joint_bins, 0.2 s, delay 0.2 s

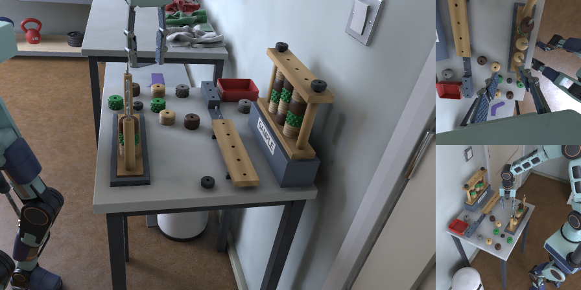R joints 11 25 38 111 -20 51 -96, 443 152 209, 0 -1 -100, -72 -69 1, 54. Torso joints 417. Camera 726 -631 541, -9 82 -57, 98 19 11

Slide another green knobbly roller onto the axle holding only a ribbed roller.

109 147 123 123 112 118 135 101 128
